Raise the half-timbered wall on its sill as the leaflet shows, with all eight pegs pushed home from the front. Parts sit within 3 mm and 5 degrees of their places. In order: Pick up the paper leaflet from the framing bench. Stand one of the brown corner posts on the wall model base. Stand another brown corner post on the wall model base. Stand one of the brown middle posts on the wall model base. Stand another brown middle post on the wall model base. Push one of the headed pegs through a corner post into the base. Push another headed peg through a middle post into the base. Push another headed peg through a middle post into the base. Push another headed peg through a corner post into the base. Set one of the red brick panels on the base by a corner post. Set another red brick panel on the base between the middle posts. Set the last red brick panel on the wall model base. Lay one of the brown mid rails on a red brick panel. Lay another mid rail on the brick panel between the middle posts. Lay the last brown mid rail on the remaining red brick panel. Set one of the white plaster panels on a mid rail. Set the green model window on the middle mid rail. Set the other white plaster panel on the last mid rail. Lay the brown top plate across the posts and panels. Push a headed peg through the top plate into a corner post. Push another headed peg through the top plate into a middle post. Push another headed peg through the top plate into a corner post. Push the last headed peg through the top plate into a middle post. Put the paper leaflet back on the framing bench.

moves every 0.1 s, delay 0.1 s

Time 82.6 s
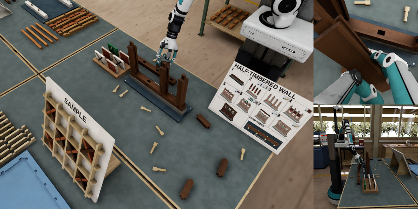C554 R505711478472584454482543589052t500528599i523494650m525532656r478525655l483494648e569568496

R475470482472521501500
R475470482471521501500
R477471483471520501500
R480473485471519501500
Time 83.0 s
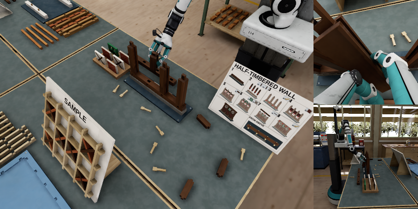C554 R493697470453560435507576565052t500528600i523494650m525532656r478525655l483494648e569569499

R486482488471519501500
R492493492473518500500
R497507496483512500500
R500516499
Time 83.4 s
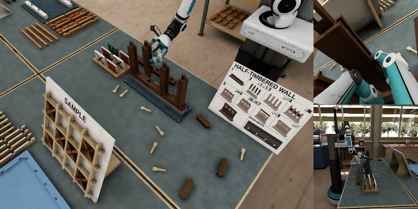C554 R487691465435534432520594527052t500528599i523494650m525532656r478525655l484494648e565574499

R502516500498501500500
R502510500
R502504500
hold
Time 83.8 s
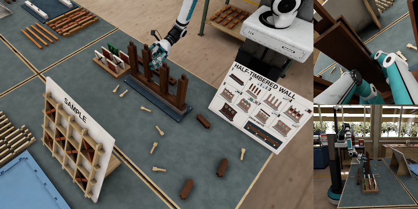C554 R487697465434531432520595524052t500528599i523494650m525532656r478525655l484494648e561581500

R502499500
hold
R501499500
R501500500501500501500
R502501500503500502500
